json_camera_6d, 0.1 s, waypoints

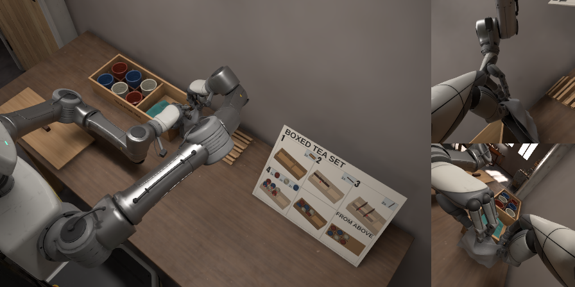R -67 -139 1502, 1 55 83, -79 -51 34, 1, tips 18 45 132, 24 62 135, 7 62 134, -11 58 132. L -110 -96 1482, 37 -3 93, -56 79 25, 0, tips 17 -42 134, 25 -57 135, 6 -59 136, -11 -52 131. Base. Camera 1300, -2 -56 -83
{"right": {"position": [-0.067, -0.139, 1.502], "rotation": [-0.612, 0.660, -0.435, -0.791, -0.507, 0.343], "gripper": 0.001, "thumb": [0.018, 0.045, 0.132], "index": [0.024, 0.062, 0.135], "middle": [0.007, 0.062, 0.134], "ring": [-0.011, 0.058, 0.132]}, "left": {"position": [-0.110, -0.096, 1.482], "rotation": [0.740, 0.616, -0.270, -0.564, 0.787, 0.252], "gripper": 0.000, "thumb": [0.017, -0.042, 0.134], "index": [0.025, -0.057, 0.135], "middle": [0.006, -0.059, 0.136], "ring": [-0.011, -0.052, 0.131]}, "base": [0.000, 0.000, 0.000]}

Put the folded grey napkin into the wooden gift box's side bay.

{"right": {"position": [-0.077, -0.143, 1.510], "rotation": [-0.614, 0.661, -0.432, -0.789, -0.512, 0.339], "gripper": 0.000, "thumb": [0.018, 0.052, 0.129], "index": [0.024, 0.057, 0.133], "middle": [0.007, 0.060, 0.133], "ring": [-0.011, 0.058, 0.132]}, "left": {"position": [-0.119, -0.099, 1.489], "rotation": [0.742, 0.614, -0.269, -0.550, 0.787, 0.280], "gripper": 0.000, "thumb": [0.018, -0.054, 0.129], "index": [0.024, -0.049, 0.132], "middle": [0.007, -0.055, 0.133], "ring": [-0.011, -0.053, 0.131]}, "base": [0.000, 0.000, 0.000]}
